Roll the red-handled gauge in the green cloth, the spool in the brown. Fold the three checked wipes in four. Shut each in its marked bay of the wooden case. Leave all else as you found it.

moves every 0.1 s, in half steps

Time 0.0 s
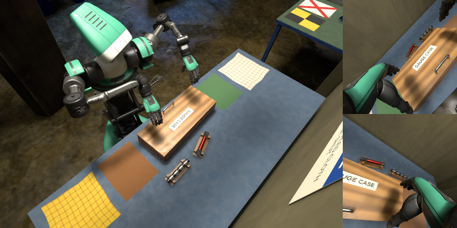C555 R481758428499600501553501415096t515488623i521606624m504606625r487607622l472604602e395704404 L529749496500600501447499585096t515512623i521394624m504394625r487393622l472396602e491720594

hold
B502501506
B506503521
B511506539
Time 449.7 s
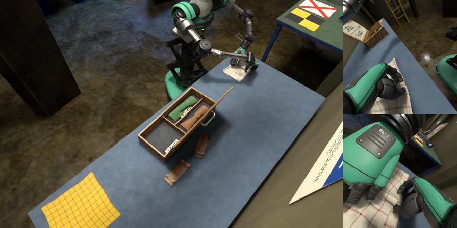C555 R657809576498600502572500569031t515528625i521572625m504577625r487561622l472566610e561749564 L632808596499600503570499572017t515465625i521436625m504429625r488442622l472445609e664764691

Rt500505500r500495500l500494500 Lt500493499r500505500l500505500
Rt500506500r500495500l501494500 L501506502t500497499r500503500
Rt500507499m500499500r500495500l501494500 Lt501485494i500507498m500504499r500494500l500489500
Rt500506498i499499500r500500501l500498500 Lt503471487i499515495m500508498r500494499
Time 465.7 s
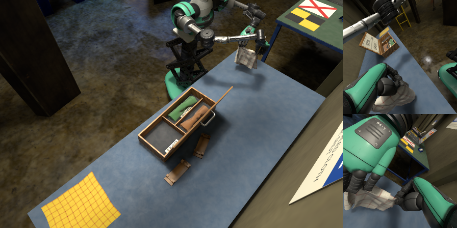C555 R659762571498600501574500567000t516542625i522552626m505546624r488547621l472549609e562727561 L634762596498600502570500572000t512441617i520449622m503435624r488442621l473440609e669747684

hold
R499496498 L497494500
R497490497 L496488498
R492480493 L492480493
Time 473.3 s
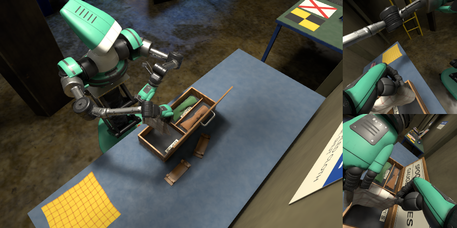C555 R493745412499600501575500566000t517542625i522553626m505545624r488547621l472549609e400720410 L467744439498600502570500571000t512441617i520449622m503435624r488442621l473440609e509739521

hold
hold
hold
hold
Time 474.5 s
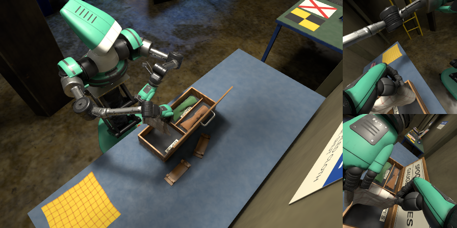C555 R493745412499600501575500566000t517542625i522553626m505545624r488547621l472549609e400720410 L467744439498600502570500571000t512441617i520449622m503435624r488442621l473440609e509739521

hold
hold
hold
hold
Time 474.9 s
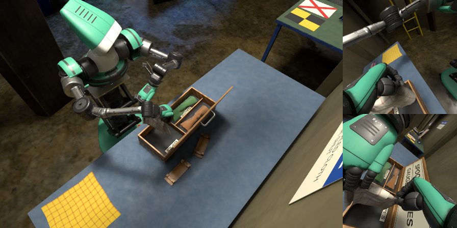C555 R493745412499600501575500566000t517542625i522553626m505545624r488547621l472549609e400720410 L467744439498600502570500571000t512441617i520449622m503435624r488442621l473440609e509739521

hold
hold
hold
hold
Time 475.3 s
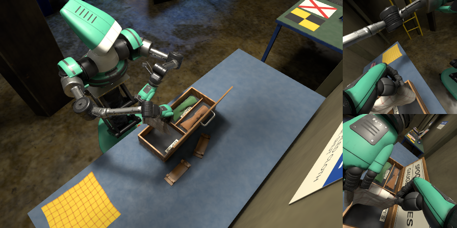C555 R493745412499600501575500566000t517542625i522553626m505545624r488547621l472549609e400720410 L467744439498600502570500571000t512441617i520449622m503435624r488442621l473440609e509739521

hold
hold
hold
hold
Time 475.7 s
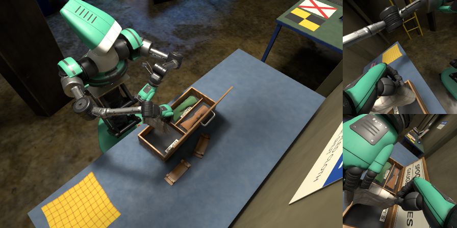C555 R493745412499600501575500566000t517542625i522553626m505545624r488547621l472549609e400720410 L467744439498600502570500571000t512441617i520449622m503435624r488442621l473440609e509739521

hold
hold
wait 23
R497500497 L497500497
R497500493 L497500493
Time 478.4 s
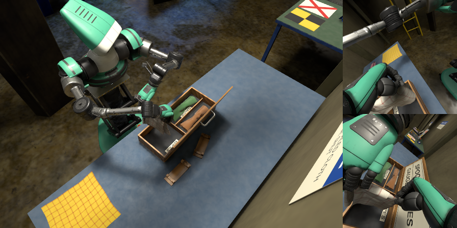C555 R493745412499600501575500567000t517542625i522553626m505545624r488547621l472549609e400720410 L467744439498600502570500571000t512441617i520449622m503435624r488442621l473440609e509739520

R493500485500498500500 L493500485500498500500
R490500478 L490500478
R489500470500498500500 L486500470500498500500
R488500466500498500500 L484500467500498500500
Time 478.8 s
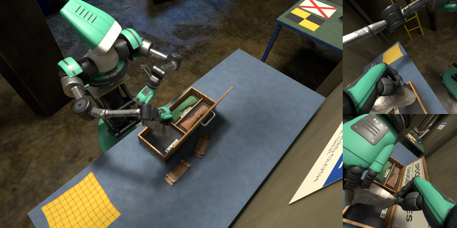C555 R491745408499600501574500567000t517542625i522553626m505545624r488547621l472549609e400720409 L465744435497600502569500572000t512441617i520449622m503435624r488442621l473440609e507738517

R486500467500496500500 L485500466500496500500
R485500466 L485500466
R485500466500498500500 L485500466500498500500
R485500466500498500500 L485502466499496498500
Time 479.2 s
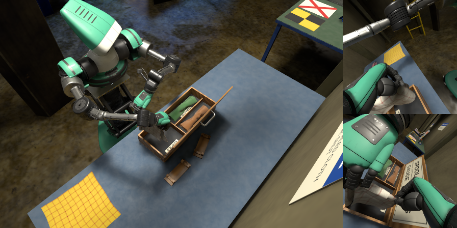C555 R488745401499600501573500569000t517542625i522553626m505545624r488547621l472549609e400720409 L462744427497600503568500573000t512441617i520449622m503435624r488442621l473440609e504737510

R488500466500496500500 L485502466
R488500466 L484500467498498501500
R486502467500498500500 L485500466498498501500
R486502467500498500500 L485502466500496500500
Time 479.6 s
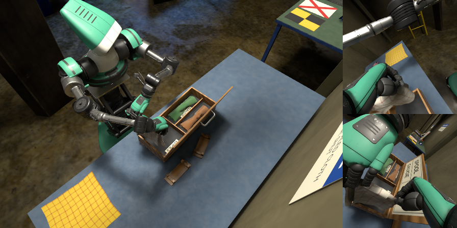C555 R486745394499600501571500570000t517542625i522553626m505545624r488547621l472549609e401719410 L460745420497600502566500575000t512441617i520449622m503435624r488442621l473440609e501735505

R486502467500496500500 L482502465
R486502467 L484500467
R489510470498498501500 L486504467497496500500
R491518476498498501500 L488508469
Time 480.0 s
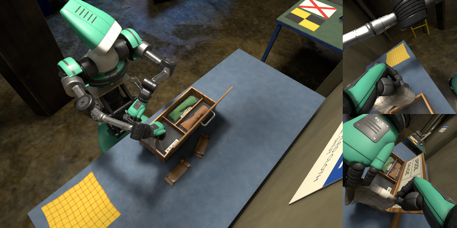C555 R483746387499600501570500572000t517542625i522553626m505545624r488547621l472549609e404718412 L456745413497600502565500576000t512441617i520449622m503435624r488442621l473440609e497734500

R496528485 L490520478500498500500
R501532494 L496528485
R504534502 L499536496
R506534508 L503536503
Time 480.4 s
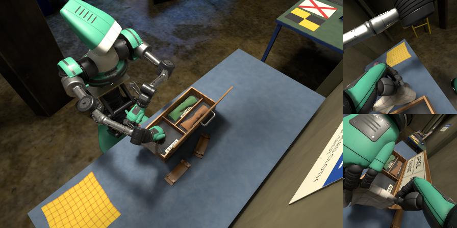C555 R483753385498600501569500572000t517542625i522553626m505545624r488547621l472549609e404720412 L455751409497600502564500577000t512441617i520449622m503435624r488442621l473440609e495736498

R510532512499498498500 L508534509e513514516
R514528517497496497500 L511532514
R518522522497496497500 L517528517
R520518525497496497500e499506498 L519524521
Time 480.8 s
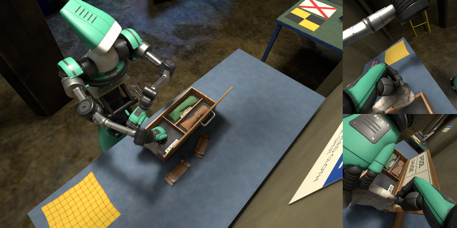C555 R486759388500600500568500573000t517542625i522553626m505545624r488547621l472549609e403725411 L457758412497600502564500577000t512441617i520449622m503435624r488442621l473440609e498740502

R521516526497496497500 L522518524
R521514526499496496500 L521516526
R520514528499496496500 L523516528
R521514526497496497500 L524514527
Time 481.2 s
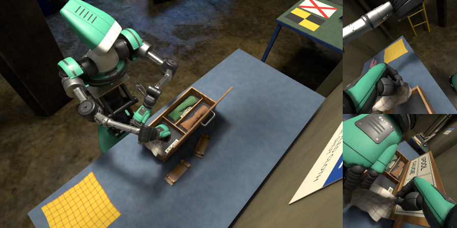C555 R490762394502600498566500575000t517542625i522553626m505545624r488547621l472549609e404726411 L462761417497600502564500577000t512441617i520449622m503435624r488442621l473440609e501743507

R520516525497496497500 L523516525
R520518525497496497500 L522516524
R519520523496496495500 L522520524
R519522523496496495500 L522522524
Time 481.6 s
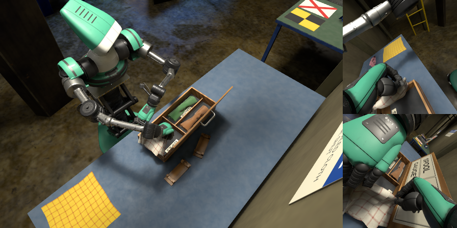C555 R494766398504600496564500577000t517542625i522553626m505545623r488547621l472549609e405728412 L467765422497600502564500577000t512441617i520449622m503435624r488442621l473440609e504746513

R516524523499496496500 L520522522
R516524523499494496500 L519524521
R515524521496494495500 L518526519
R516524520496496495500 L516526520
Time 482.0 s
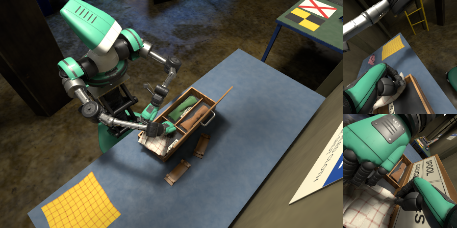C555 R498771403507600495561500580000t517542625i522553626m505545623r488547621l472549609e406731413 L471770426497600502564500577000t512441617i520449622m503435624r488442621l473440609e506749519

R516526520497496497500 L518526522
R516524523497496497500 L519526521
R515524521497496497500 L519526521
R515524521497496497500 L518526519
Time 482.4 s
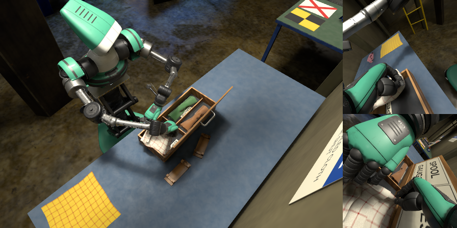C555 R501777407510599493559500581000t517542625i522553626m505545623r488547621l472549609e407734414 L474776431497600502564500577000t512441617i520449622m503435624r488442621l473440609e507752524

R515526521497496497500 L518526519
R515526521497496497500 L518526519
R515526521499496496500 L519526521
R515526521e509506508 L518528519
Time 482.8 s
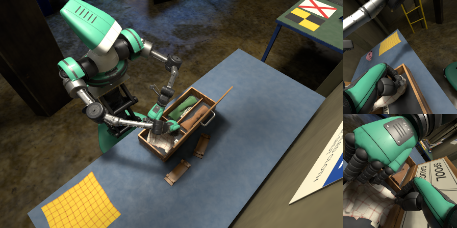C555 R505782412512599492556500583000t517542625i522553626m505545623r488547621l472549609e409737416 L478781434497600502564500577000t512441617i520449622m503435624r488442621l473440609e508754530

R515526521499496498500 L518528519500498500500
R514526520499496498500 L518528519
R514526520499496498500 L518528519
R514526520499498498500 L518526519
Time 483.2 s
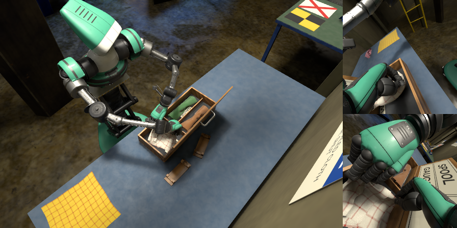C555 R508788416513599491554500584000t517542625i522553626m505545623r488547621l472549609e411739418 L482787438497600502564500577000t512441617i520449622m503435624r488442621l473440609e508756535

R512524518499498498500 L517524517e505500522
R511520517499498498500 L514520514
R507514512499498498500 L510514510
R505508506 L505508506
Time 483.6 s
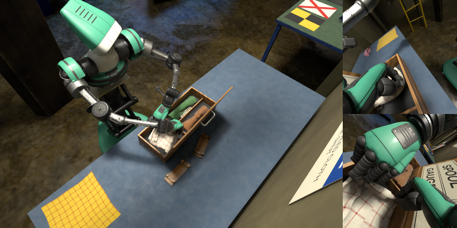C555 R510792419514599491553500585000t517542625i522553626m505545623r488547621l472549609e413741420 L485792441497600502564500577000t512441617i520449622m503435624r488442621l473440609e509756539

L503504503
hold
hold
hold
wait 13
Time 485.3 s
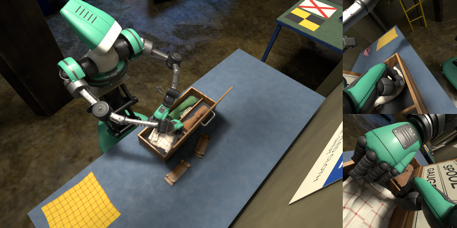C555 R510793419514599491553500585000t517542625i522553627m505545623r488547621l472549609e413741421 L485792442497600502564500577000t512441617i520449622m503435624r488442621l473440609e509757539

R497494500 L496494498
R495488497501500502500 L495488497
R491476489503502503500 L490476490
R489468483503504503500 L487466487
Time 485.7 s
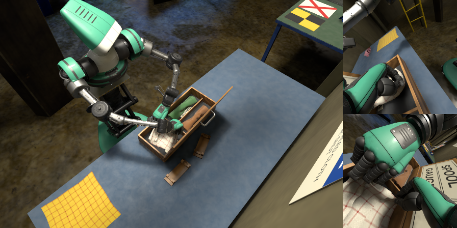C555 R509789418513599492553500585000t517542625i522553627m505544623r488547621l472549609e413740420 L484789440497600502564500577000t512441617i520449622m503435624r488442621l473440609e509756538

R486458480504506505500 L483456483
R484452477505506506500 L479452481
R484448477505506506500 L478450479
R484448477504506505500 L479450481
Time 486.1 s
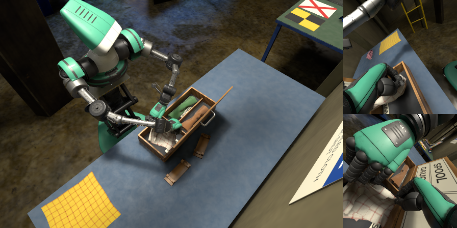C555 R506780413509599494557500582000t517542625i522553627m505544623r488547621l472549609e412736418 L480779436497600502564500577000t512441617i520449622m503435624r488442621l473440609e509753532

R484448480503506507500 L482448484
R486446483503506507500 L483446485
R490444490504508505500e496466495 L485444491
R491444495504508505500 L489442496
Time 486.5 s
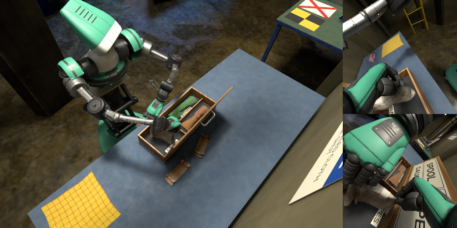C555 R503769410505600496561500579000t517542625i522553627m505544623r488547621l472549609e411730418 L477768434497600502564500577000t512441617i520449622m503435624r488442621l473440609e509749527

R492444499504508505500 L492442499
R494444505504508505500 L494444502
R494442505503508503500 L495442504
R494444505503508503500 L494442505
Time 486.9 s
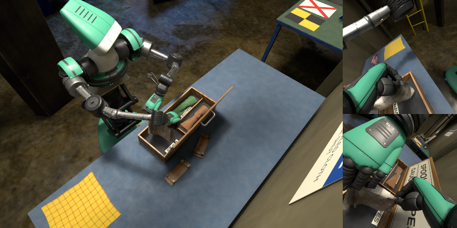C555 R502757411502600498566500576000t517542625i522553627m505544623r488547621l472549609e411724417 L476757434497600502564500577000t512441617i520449622m503435624r488442621l473440609e509744524

R495448504503508503500 L494448505e504470492
R495456504503506503500 L495454504
R498466504503504503500 L498468504
R497478503501504502500 L498480501
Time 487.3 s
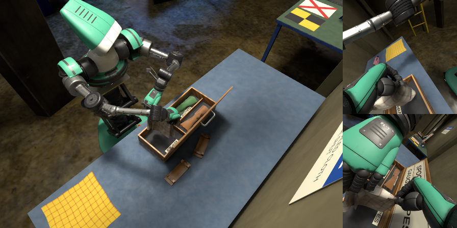C555 R501749412500600500569500573000t517543625i522553627m505544623r488547621l472549609e411720418 L475749435497600502564500577000t512441617i520449622m503435624r488442621l473440609e510739522

R498490501 L500490500
hold
hold
hold
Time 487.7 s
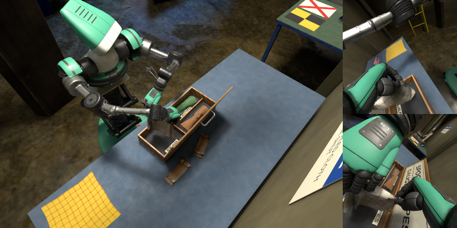C555 R501748412500600500569500572000t517543625i522553627m505544623r488547621l472549609e411719418 L475748435497600502564500577000t512441617i520449622m503435624r488442621l473440609e509739522

hold
Lt507486491i500508497m502507498r500498501l500498500
Lt505508502i500493501m501499499r500490501l499490501
Lt503531507i500479503m501489501r500481501l497482501
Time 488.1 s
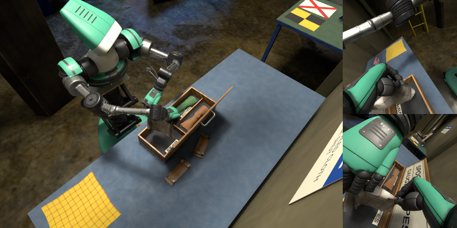C555 R501748412500600500569500572000t517543625i522553627m505544623r488547621l472549609e411719418 L475748435497600502564500577000t512442617i521447622m504434624r488437622l472434610e509739522

Lt502538507i501474503m500486501r500485500l500485500
Lt503539507i501477503m500487501r500489499l501488499
Lt501524502i500488501m500494500r500494499l502494499
hold
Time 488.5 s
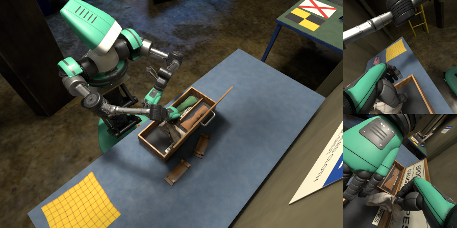C555 R501748412500600500569500572000t517543625i522553627m505544623r488547621l472549609e411719418 L475748435497600502564500577047t515483625i522422625m504420625r487422621l473419609e509739522

Lt500505500l500498500
Lr500499500
hold
hold
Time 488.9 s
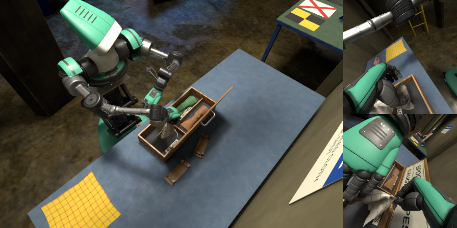C555 R501748412500600500569500572000t517542625i522553627m505544623r488547621l472549609e411719418 L475748435497600502564500577050t515486624i521421626m504420625r487420621l473418609e509739522

hold
hold
hold
hold
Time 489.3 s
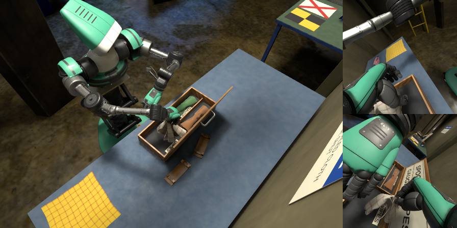C555 R501748412500600500569500572000t517542625i522553627m505544623r488547621l472549609e411719418 L475748435497600502564500577050t515486624i521421626m504420625r487420621l473418609e509739522

hold
R498494501 L501498504
R497488503502502499500 L506498511498500501500
R495478504505504496500 L511496520497498503500
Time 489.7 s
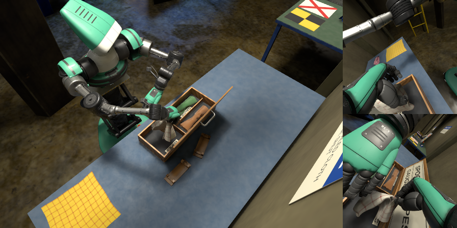C555 R501747412501600500570499572000t517543625i522553627m505544623r488547621l472549609e411719417 L476748436497600501563501577050t515486624i521421626m504420625r487420621l473418609e510739523

R494468505507506492500 L517492527495496504500
R492460506507508492500 L523488535495496504500
R492454506508510491500e476488480 L527490540495496504500
R492452506508510491500e473488483 L528492541495496504500
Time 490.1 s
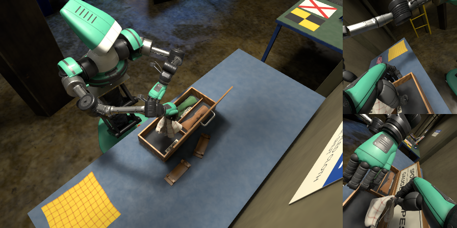C555 R500739413507600505574491567000t517543625i522553627m505544623r488547621l472549609e406718414 L481746443494600498561505579050t515486624i521421626m504420625r487420621l473418609e512740531

R491452508508510491500e473492483 L528494541494496505500
R490454510510508490500e473496483 L530496540494494505500
R489454512510508490500 L533500538494492505500
R487454513510510490500 L535500536491492505500
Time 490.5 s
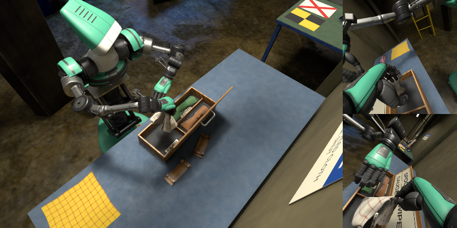C555 R498729415514598511577482562000t517543625i522553627m505544623r488547621l472549609e401717410 L487745451491599492557512581050t515486624i521421626m504420625r487420621l473418609e513742542

R486456514510510487500 L536504535489490506500
R485458517510510484500 L536506535488490507500
R484458518510510484500 L538510534489490506500
R485458520509510485500 L539510533488490504500
